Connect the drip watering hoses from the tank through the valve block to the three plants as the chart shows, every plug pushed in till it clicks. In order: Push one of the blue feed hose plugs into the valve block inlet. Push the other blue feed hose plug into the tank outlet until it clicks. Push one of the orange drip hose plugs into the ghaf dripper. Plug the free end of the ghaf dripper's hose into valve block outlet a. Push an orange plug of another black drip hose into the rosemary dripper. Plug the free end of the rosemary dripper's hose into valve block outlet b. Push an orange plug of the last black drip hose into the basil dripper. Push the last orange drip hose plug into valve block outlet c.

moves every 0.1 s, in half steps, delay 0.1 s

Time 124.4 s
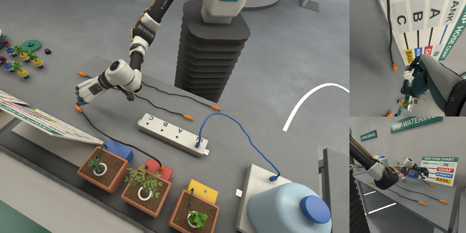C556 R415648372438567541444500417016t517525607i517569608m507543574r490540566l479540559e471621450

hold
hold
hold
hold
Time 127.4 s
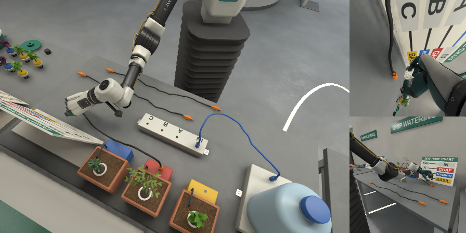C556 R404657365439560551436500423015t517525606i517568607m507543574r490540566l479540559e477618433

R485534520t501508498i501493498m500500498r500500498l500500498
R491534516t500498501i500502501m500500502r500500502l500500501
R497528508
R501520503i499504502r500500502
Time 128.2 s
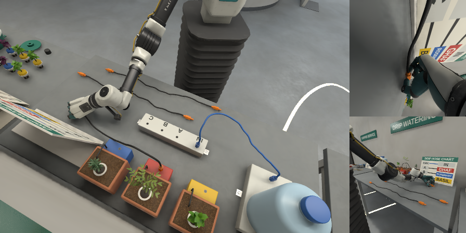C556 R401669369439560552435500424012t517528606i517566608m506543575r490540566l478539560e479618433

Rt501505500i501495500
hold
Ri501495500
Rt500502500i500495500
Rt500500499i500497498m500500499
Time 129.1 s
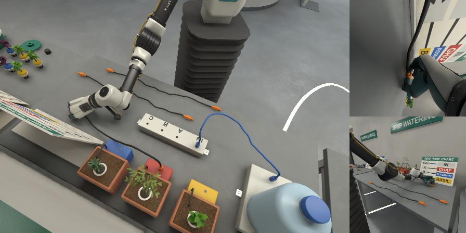C556 R401669369439560552435500424003t518533605i519559606m507543572r490540564l479539558e479618433

R503482503t500506498i501493498m500500497r500500497
R503468503t500506498m500500497r500500497l500500498
R505454504m500500497r500500497l500500498
R525450508492504499500
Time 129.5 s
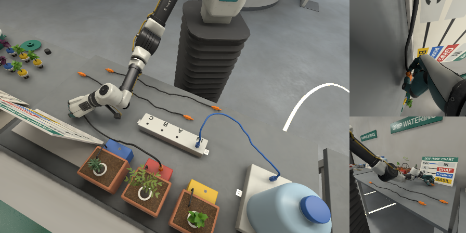C556 R401666369439561552435500424003t518533606i518559607m507543569r490540561l479539555e478618434

R556456516477512494500m500500497r500501497l500501498
R580466524464518488500t500507496i502492496m500500497l500501498
R596470528458522486500t500509495i502490494
R604472530456524486500t500511494i502488493m500501498r499501499l500501499
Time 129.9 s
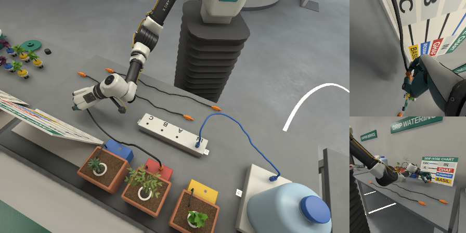C556 R411658371445570546430492429003t518533606i518559608m507543565r490541558l479540553e475621445

R608474531454524485500t501513493i502487492l500501499
R606474531454524485500t501514492i503485491r499501499
R606476531454524485500t501516491i503484490m500501499r500501499
R602476529456524486500r500502499
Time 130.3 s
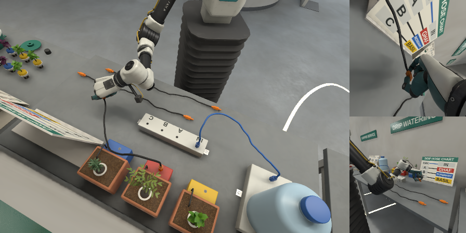C556 R433653377460588527418479446003t518534605i518559607m507544563r490541557l478541551e476626457

R594478529460522487500
R580482524468518489500t501515492
R554488516479512493500
R531492508487508496500
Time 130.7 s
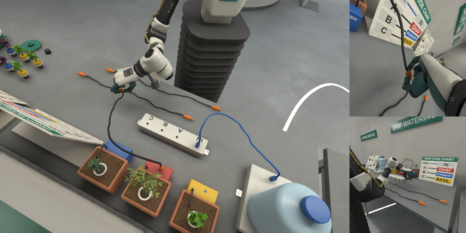C556 R453650383471596505410474466003t518534605i521559608m507545562r490543556l478541551e486632466

R516496503492504497500t502513493i501485491
R508498501t501509496i500489494l500501499
Rt501505498i500493496m500500499r500501499
Rr500500499
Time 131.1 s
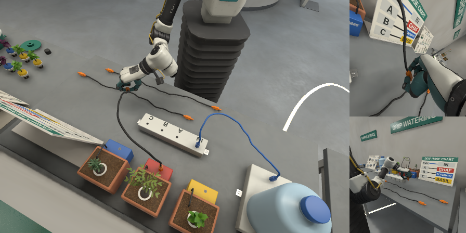C556 R457649384473596500408474471003t518534605i518559608m507545562r490543556l478542551e489634467

hold
Rm500500501
hold
hold
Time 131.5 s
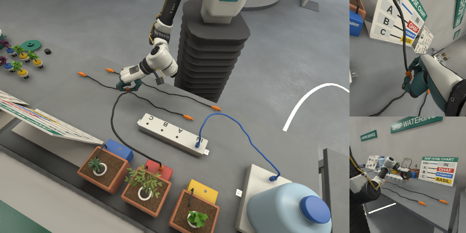C556 R457649383473596500408474471003t519534606i519559608m507545562r490543555l478542550e489634467

R503498497
hold
hold
hold
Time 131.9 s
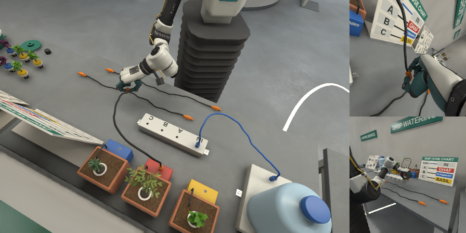C556 R458649383473596500408474471003t519534606i519559608m507545563r490543555l478542550e490634467

B500503500
B499513501
B498528501
B497541502
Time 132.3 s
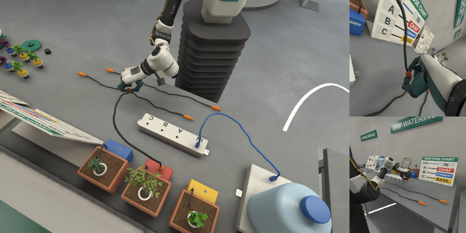C556 R460650383474596500408475471003t519534606i519559608m507545563r490543555l478542550e492634467

B496549502
B496550502
B496544502
B497531501
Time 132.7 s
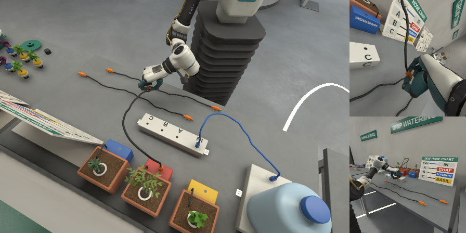C556 R483648387473596499408474470003t519534606i519559607m507545563r490543555l478542550e512634470

B499514501
hold
R492504497
hold
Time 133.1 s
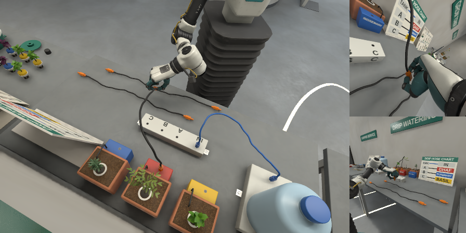C556 R487649387473596500408474470004t519534606i519559607m507545563r490543555l478542550e518633472

hold
hold
R506494502500500500500
hold
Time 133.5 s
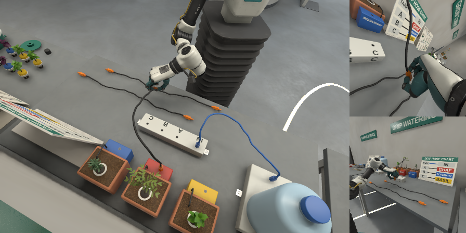C556 R488649388473596500408474470004t519534606i519559607m507545563r490543555l478542550e519634472

R498498499
hold
hold
hold
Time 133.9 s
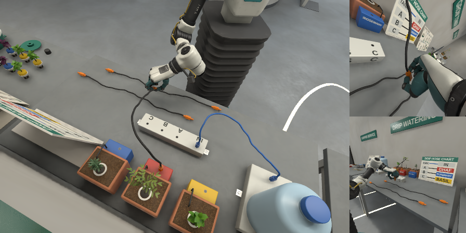C556 R487649387473596500408475470004t519534606i519559607m507545563r490543555l478542550e518634472

hold
hold
hold
R510490482488504498500
R521482463476510496500
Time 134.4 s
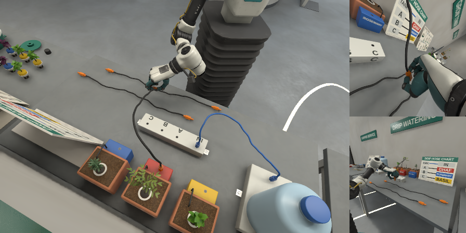C556 R487649387474596499408474470004t519534606i519559607m507545563r490543555l478542550e519634471

R533476446464516494500
R541474434456518492500
R548474425452520493500
R552480425450520492500
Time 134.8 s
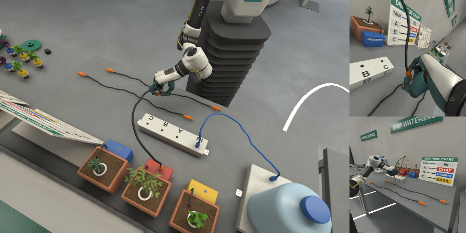C556 R495644374477594475404474489003t519534606i519559607m507545563r490543555l478542550e527635465

R559488423451516488500t499508496i501491495r500500501
R564496420450512486500t499507497
R565504425450510486500
R562512432452510486500t500508496i502490495
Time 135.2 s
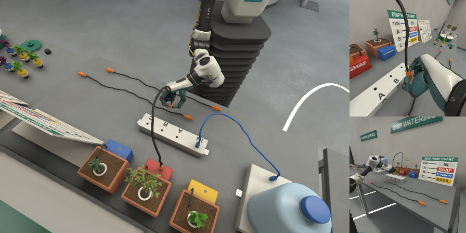C556 R507643356481582446402482508003t518534606i518559607m507545563r490543556l478542550e542636456

R546520444465508491500t500510494i502488493
R529528457478504495500t501512493i503487492
R513530473489502496500t501514493i503485491
R505528485494500498500t500513493i503486491
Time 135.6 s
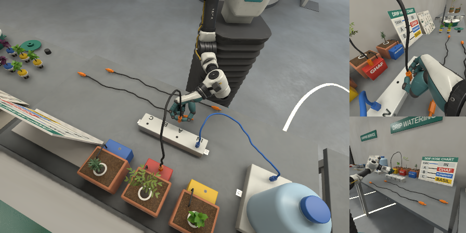C556 R516648344482569430402491516003t518534605i520559607m507545563r490543556l478542550e551635452

R499514496t500508496i500490494m500500499r500500499
R499504502498500499500t500505498i500493496
hold
hold
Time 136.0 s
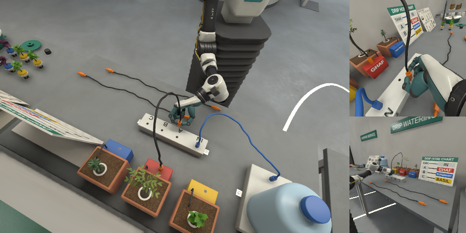C556 R516651343482568429402492517003t518534606i519559607m507545562r490543555l478542550e551634451

Rm500500501
hold
R501494503
hold
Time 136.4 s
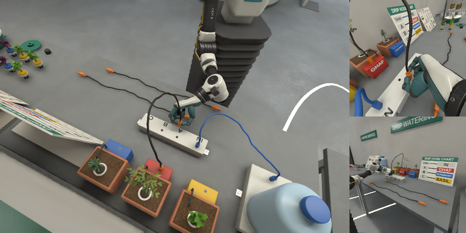C556 R516651343483568429402492517004t518533606i519559607m507545563r490543555l478542550e551634451

hold
hold
hold
hold
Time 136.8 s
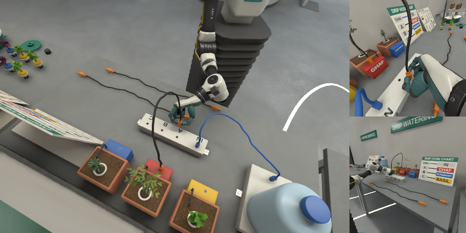C556 R516651343483568429402492517004t518533606i519559607m507545563r490543555l478542550e551634451

hold
hold
hold
hold
hold
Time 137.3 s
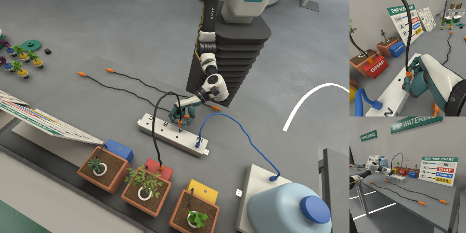C556 R516651343483568429402492517004t518533606i519559607m507545563r490543555l478542550e551634451

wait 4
R500498487
R497498472501500498500
R494496460501500496500
R493498458501500496500
R495502465
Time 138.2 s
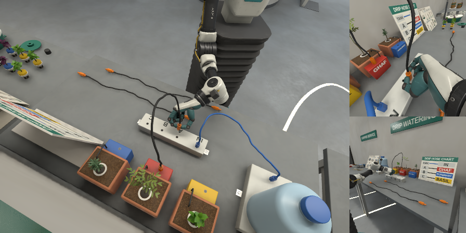C556 R515651337483569429402494517004t518533606i519559607m507545563r490543555l478542550e550633446

R499504478503500499500
R500502494t500506497
R500498500500500500500
hold
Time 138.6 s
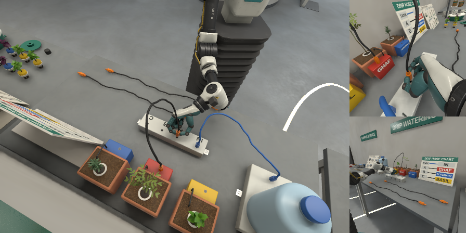C556 R514652332484570430402495517004t518533606i519559607m507545563r490543555l478542550e549630440

hold
hold
hold
hold
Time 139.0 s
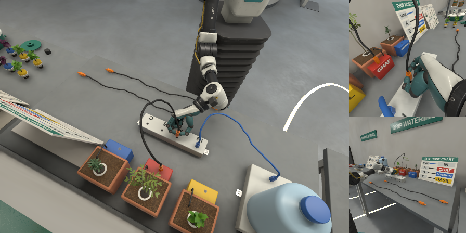C556 R514652332484570430402495517004t518533606i519559607m507545563r490543555l478542550e549630440

hold
hold
hold
R501504503
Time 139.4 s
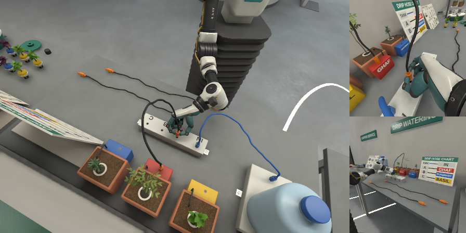C556 R514652332484570430402495517004t518533606i519559607m507545563r490543555l478542550e549630440

R504510501
R504512501
R502510501
R501510503501500504500
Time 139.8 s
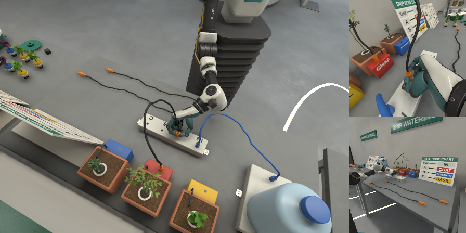C556 R514655332484569430402495517004t518534606i519559607m507545563r490543555l478542550e549630441

R501510503502500507500
Rt500508496i501491496
Rt500510495i501490495
Rt500511495i502488494
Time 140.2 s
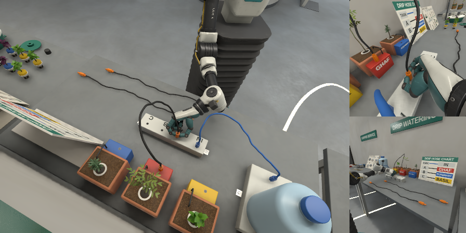C556 R514656332482569430402492517003t519534605i519559607m507545563r490543555l478542550e549630440

Rt500513493i502486492
R503504503t500515492i502485491
Ri500485491
hold
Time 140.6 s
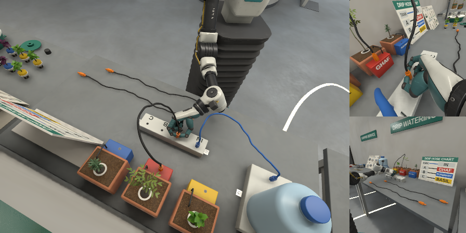C556 R515656332482569430402492517003t519534605i523558607m507545563r490543555l478542550e549630440

hold
hold
hold
R505506504t501518489i504481487r500500501l500499501
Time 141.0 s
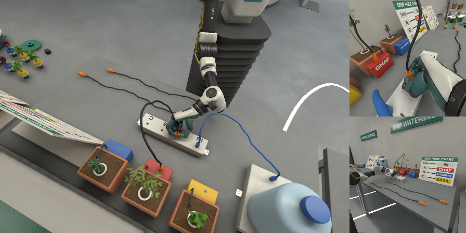C556 R514656332482569430402492517003t519534605i518559608m507545563r490543555l478542550e549630440

R505510504501500503500t502524484i506476482
R507516504t502525484i506476481
R507520504501500503500t502527482i506474479
R506522506503500503500i506473479
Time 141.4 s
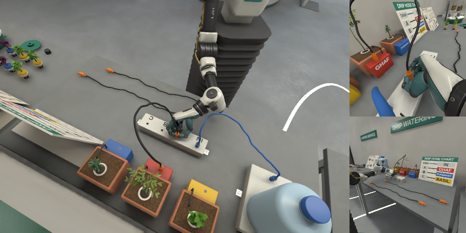C556 R514657332481569430402490517002t520535605i518559608m507545563r490543556l478541551e549630440

R506526506503500503500t501525483
R506528506
R506528506
R506528506504500499500
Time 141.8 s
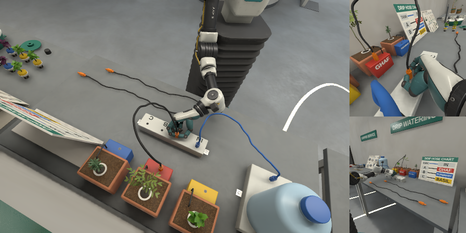C556 R514657332479568430402487517000t522538604i519561608m507545563r490543556l478541551e549630440

hold
R504528506
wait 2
R506528506503500503500
R508526507504500508500
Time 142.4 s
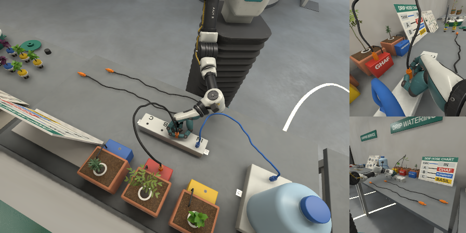C556 R514658332478568430402486517000t522538603i519561608m507545563r490543556l478541551e550630440

R509524505504500508500
R509522505504502506500
hold
hold
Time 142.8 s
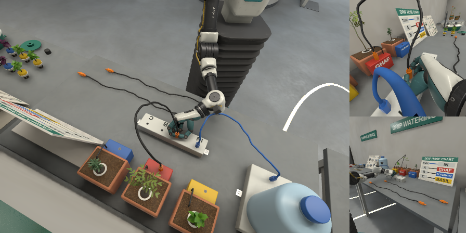C556 R514658332474568431403480517000t523538603i518561608m507545563r490543556l478541551e550630440

R506520506501500498500
hold
hold
hold
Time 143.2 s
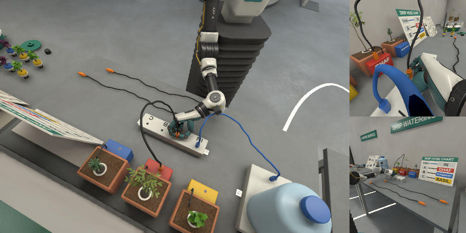C556 R515658332474568431404479517000t523538603i518561608m507545563r490543556l478542551e550630440

hold
R506522506
hold
R506526506
R506528508
hold
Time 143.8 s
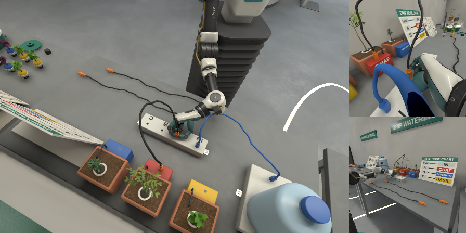C556 R515658332473567431404479517000t523539603i518562608m507545563r490543556l478542551e550630440

hold
R506524508512500496500
R507522511519500494500
R507524511514500496500
R507528511
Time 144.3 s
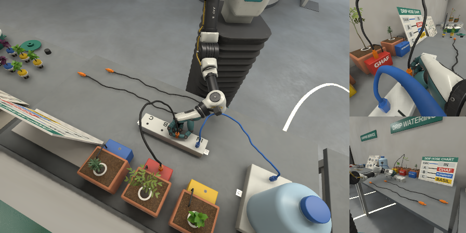C556 R515658332475572435403480515000t523539603i518562608m507545563r490543556l478541551e551629439

hold
hold
R505522510503502497500
hold
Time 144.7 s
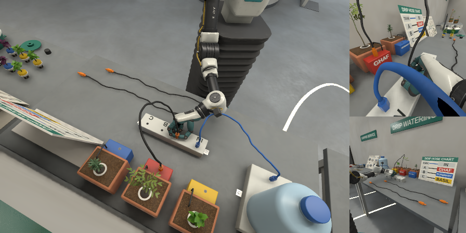C556 R515659332475573436403479515000t523539603i518562608m507545563r490543556l478541551e551629438

R505516510503502492500t499512493i503483491
R503504511500502481500t500500501i500499500
R503498511499502478500t500498500i500502500
R503496509t500497500i500504500
